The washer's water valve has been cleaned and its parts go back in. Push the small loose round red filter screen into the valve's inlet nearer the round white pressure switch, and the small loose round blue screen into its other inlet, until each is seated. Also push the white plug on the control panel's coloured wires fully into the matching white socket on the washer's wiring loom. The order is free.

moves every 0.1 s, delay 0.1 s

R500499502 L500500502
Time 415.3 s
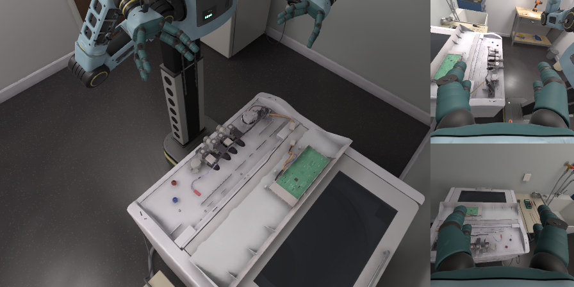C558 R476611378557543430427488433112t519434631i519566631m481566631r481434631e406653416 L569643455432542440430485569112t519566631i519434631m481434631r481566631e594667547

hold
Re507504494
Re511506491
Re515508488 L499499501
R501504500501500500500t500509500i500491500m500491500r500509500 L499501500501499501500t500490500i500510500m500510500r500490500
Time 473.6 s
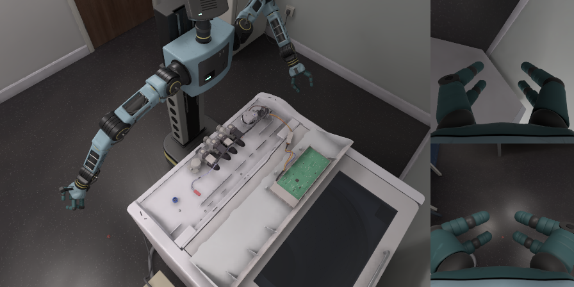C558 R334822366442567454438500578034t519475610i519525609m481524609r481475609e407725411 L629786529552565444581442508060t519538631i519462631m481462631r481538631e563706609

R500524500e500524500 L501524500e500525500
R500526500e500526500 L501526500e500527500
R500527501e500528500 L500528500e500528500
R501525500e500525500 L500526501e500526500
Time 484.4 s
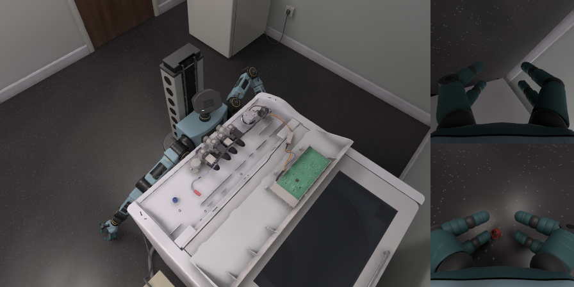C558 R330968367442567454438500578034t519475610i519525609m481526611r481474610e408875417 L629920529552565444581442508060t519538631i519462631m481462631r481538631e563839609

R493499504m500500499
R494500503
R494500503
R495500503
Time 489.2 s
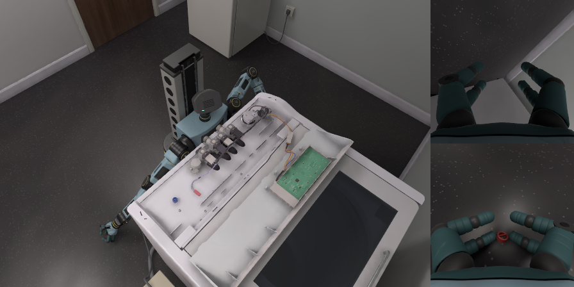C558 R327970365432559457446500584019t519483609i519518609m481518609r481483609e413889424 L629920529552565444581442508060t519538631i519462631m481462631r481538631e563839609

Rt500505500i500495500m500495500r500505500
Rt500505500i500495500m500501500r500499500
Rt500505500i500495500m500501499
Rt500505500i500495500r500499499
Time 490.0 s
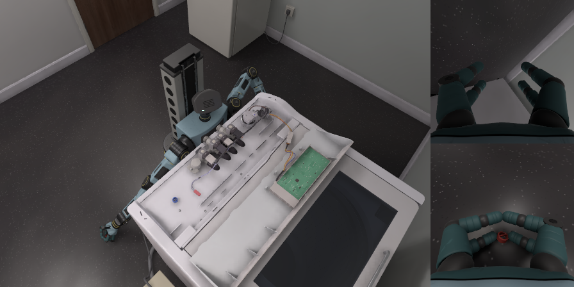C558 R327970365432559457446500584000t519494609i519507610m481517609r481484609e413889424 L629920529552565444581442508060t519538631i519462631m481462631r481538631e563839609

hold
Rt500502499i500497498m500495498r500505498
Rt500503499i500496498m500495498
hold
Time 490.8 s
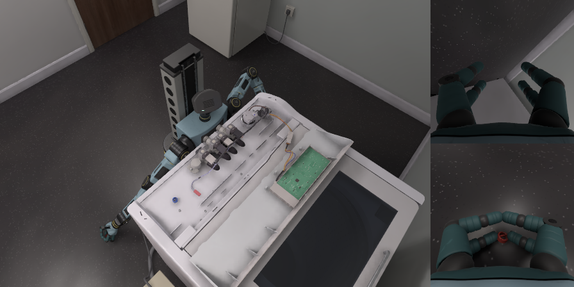C558 R327970365432559457446500584000t519494609i519507609m481515609r481485609e413889424 L629920529552565444581442508060t519538631i519462631m481462631r481538631e563839609

R500493501i500498499m500497498e499479481
R502491501e497472476
R505489501e496470479
R506487501e496469482
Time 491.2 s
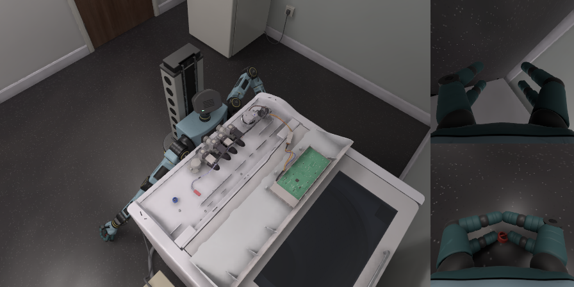C558 R327969366431559457446500584000t519494609i519507609m481516609r481485609e412884419 L629920529552565444581442508060t519538631i519462631m481462631r481538631e563839609

R506486501e496471485
R504487501
R503491502
R501494501
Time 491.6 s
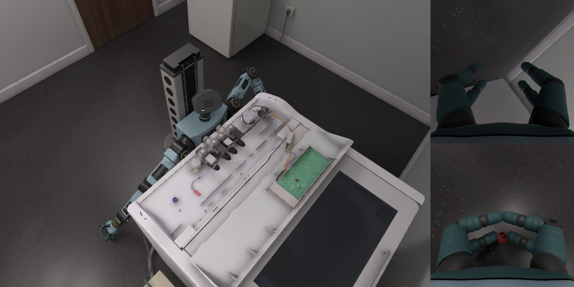C558 R329964366432559457446500584000t519494609i519507609m481515609r481485609e411874413 L629920529552565444581442508060t519538631i519462631m481462631r481538631e563839609

hold
hold
hold
hold
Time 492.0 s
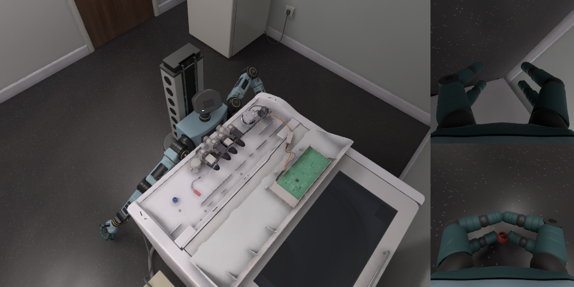C558 R329963366432559457446500584000t519494609i519507609m481515609r481485609e410872413 L629920529552565444581442508060t519538631i519462631m481462631r481538631e563839609

R500499500
R500497500 L500497500
R500493500e500494500 L500493500e499494500
R500489500e500489500 L500489500e500490500
R500484500e500485501 L500485500e500485500
R500481500e500481501 L500481500e500481500
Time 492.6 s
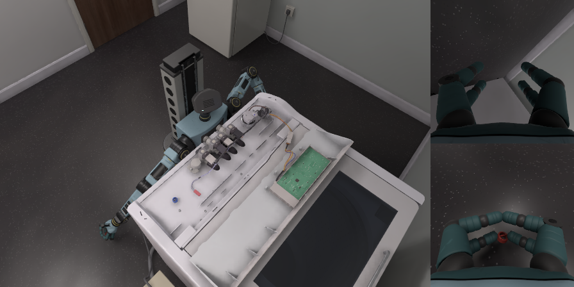C558 R329961366432559457446500584000t519494609i519507609m481515609r481485609e410869413 L629917529552565444581442508060t519538631i519462631m481462631r481538631e563837609

R500476500e500476500 L500477500e500477500
R501472500e500472499 L500473500e499473500
R500468500e499467498 L500469500e499469500
R500469500e499468498 L500469500e499469500
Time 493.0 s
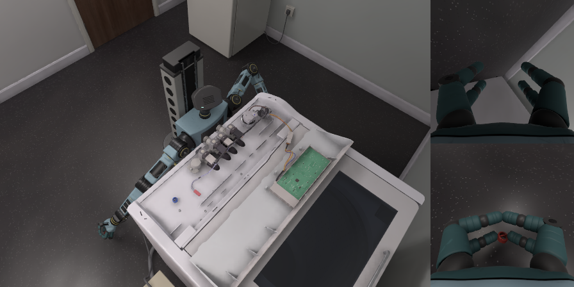C558 R329954366432559457446500584000t519494609i519507609m481515609r481485609e410863413 L629911529552565444581442508060t519538631i519462631m481462631r481538631e563831609

R500471500e499471499 L500472501e499472500
R500472500e500472500 L501472500e500473500
R500471501e500471500 L501471501e500472500
R500471501e500471500 L501471500e500471500
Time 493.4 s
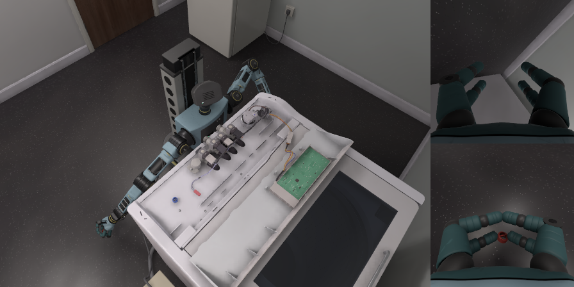C558 R329945366432559457446500584000t519494609i519507609m481515609r481485609e410853412 L629901529552565444581442508060t519538631i519462631m481462631r481538631e563821609

R500471501e500471500 L500472500e500471500
R500471500e500471500 L500472500e500472500
R500472500e500473500 L500473500e500473500
R500472500e500472500 L500472500e500472500
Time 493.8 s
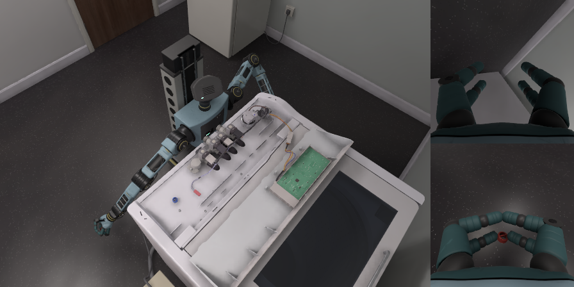C558 R329935366432559457446500584000t519494609i519507609m481515609r481485609e410844412 L629892529552565444581442508060t519538631i519462631m481462631r481538631e563812609

R500473500e500473500 L500473500e500473500
R500474500e500475500 L500475500e500475500
R500475500e501476500 L500476501e500475500
R500474500e500475500 L500475501e500475500
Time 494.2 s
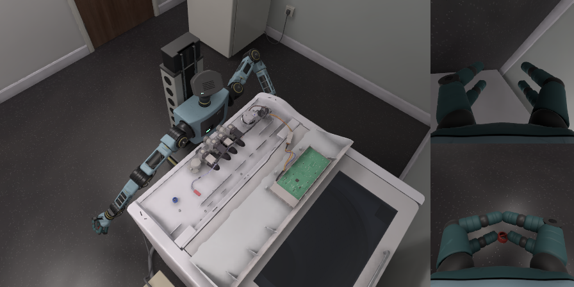C558 R329927366432559457446500584000t519494609i519507609m481515609r481485609e410835412 L629883529552565444581442508060t519538631i519462631m481462631r481538631e563803609

R500474500e500474500 L500474500e500474500
R500475500e500476501 L500476500e500476500
R500473500e500474500 L500474500e500474500
R500472500e500473500 L500473500e500473500
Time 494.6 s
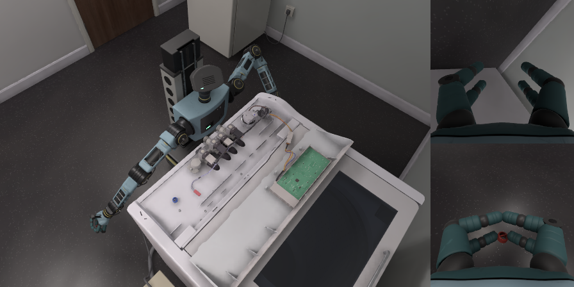C558 R329919366432559457446500584000t519494609i519507609m481515609r481485609e410827412 L629875529552565444581442508060t519538631i519462631m481462631r481538631e563795609

R500472500e500472500 L500472500e500472500
R500473500e500473500 L500473500e500473500
R500475500e500476500 L500475501e500475500
R500475500e500475500 L500476501e500475500
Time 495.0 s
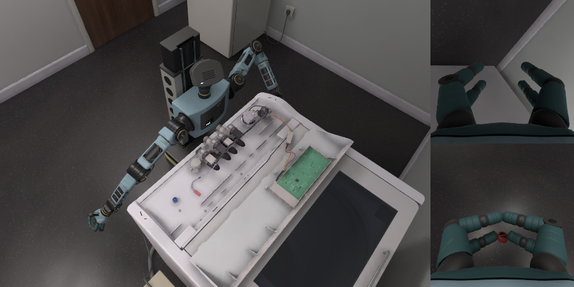C558 R329910366432559457446500584000t519494609i519507609m481515609r481485609e410818412 L629866529552565444581442508060t519538631i519462631m481462631r481538631e563786609

R500476500e500477500 L500477501e500477500
R500475501e500476500 L500476500e500476500
R500473501e500473500 L500474500e500474500
R501473500e500473500 L500473500e500473500
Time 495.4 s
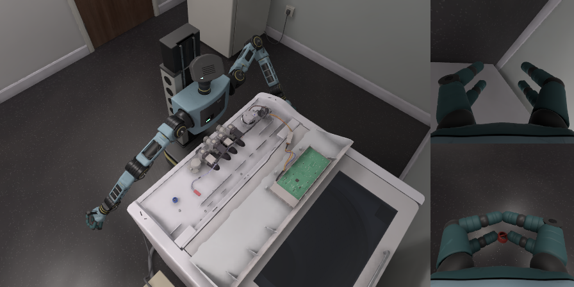C558 R329902366432559457446500584000t519494609i519507609m481515609r481485609e410811412 L629858529552565444581442508060t519538631i519462631m481462631r481538631e563779609

R500473500e500474500 L501474500e500474500
R500474500e500475500 L500475500e500475500
R500474500e500474500 L500474500e500474500
R500474500e500475500 L500475500e500475500
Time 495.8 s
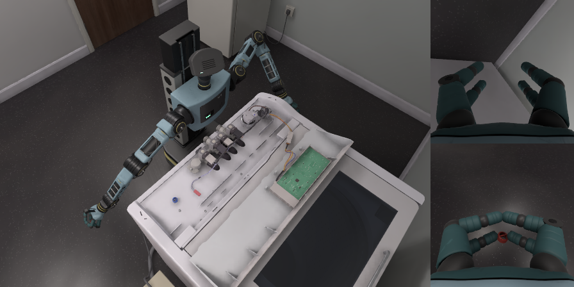C558 R329893366432559457446500584000t519494609i519507609m481515609r481485609e410802412 L629850529552565444581442508060t519538631i519462631m481462631r481538631e563770609

R500474500e500474500 L500474501e500474500
R500475500e500476500 L500476501e500476500
R500475500e500476500 L500476501e500476500
R500475500e500476500 L500476500e500476500
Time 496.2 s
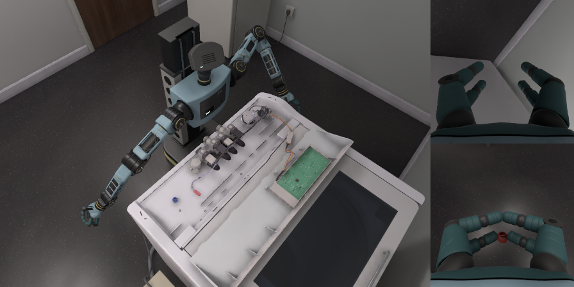C558 R329884366432559457446500584000t519494609i519507609m481515609r481485609e410792412 L629841529552565444581442508060t519538631i519462631m481462631r481538631e563760609

R500474500e500475500 L501475500e500475500
R500474501e500475500 L501475500e501475500
R500473501e500473500 L500473500e500473500
R501474501e500474500 L500474500e500474500
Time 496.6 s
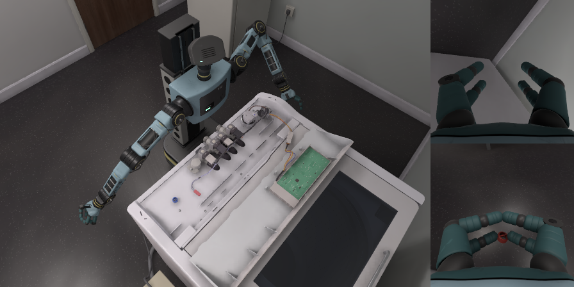C558 R329876366432559457446500584000t519494609i519507609m481515609r481485609e410784412 L629833529552565444581442508060t519538631i519462631m481462631r481538631e563752609

R500474500e500474500 L500474500e500474500
R500475500e500476500 L500476501e500476500
R500477500e501479501 L500478501e501478500
R500481500e502484503 L500482501e501481501
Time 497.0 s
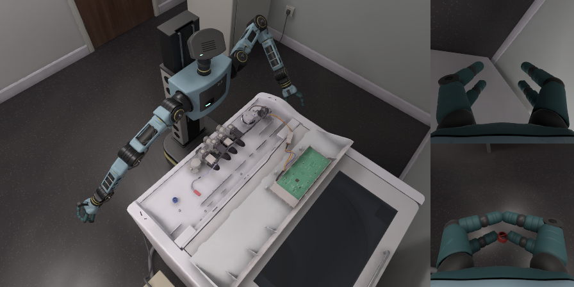C558 R329868366432559457446500584000t519494609i519507609m481515609r481485609e410776412 L629825529552565444581442508060t519538631i519462631m481462631r481538631e563744609

R500486500e502488503 L500486500e501486500
R500490500e501492502 L500491500e501490500
Le500496500
hold
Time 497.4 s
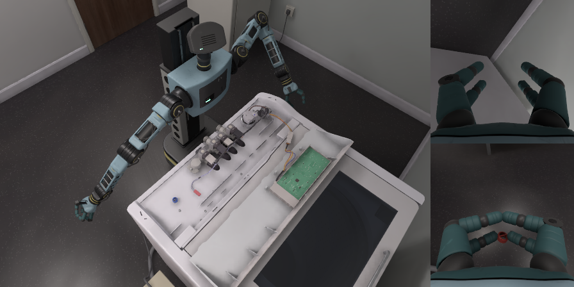C558 R329864366432559457446500584000t519494609i519507609m481515609r481485609e410773413 L629820529552565444581442508060t519538631i519462631m481462631r481538631e563740609

hold
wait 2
L500499500
R500497500 L500498500
R500494500e500494500 L500495500e501494500
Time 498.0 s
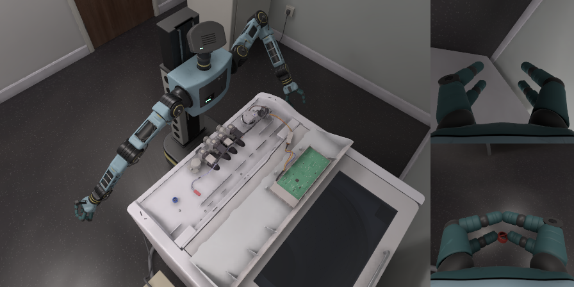C558 R329863366432559457446500584000t519494609i519507609m481515609r481485609e410773413 L629820529552565444581442508060t519538631i519462631m481462631r481538631e563740609

R500490500e500491500 L500491500e501490500
R500486501e501487500 L500486500e501485500
R500482501e501482500 L500482501e500482500
R500477501e500477500 L500477501e500478500
